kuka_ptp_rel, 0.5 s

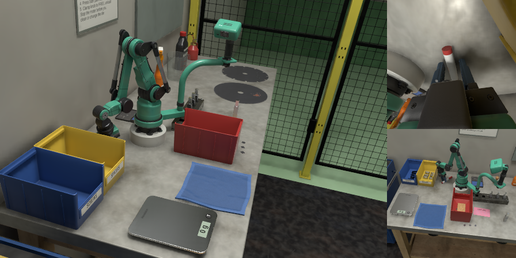R joints 67 25 167 -3 108 -75, 60 -168 900, -17 26 -95, 10 -96 -28, 29. Camera 1120 -511 1595, -74 48 -47, 50 86 10

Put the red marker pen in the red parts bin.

PTP_REL {A1 0.98, A2 -1.24, A3 0.08, A4 -0.78, A5 -6.97, A6 6.69}
GRIP(25.0)
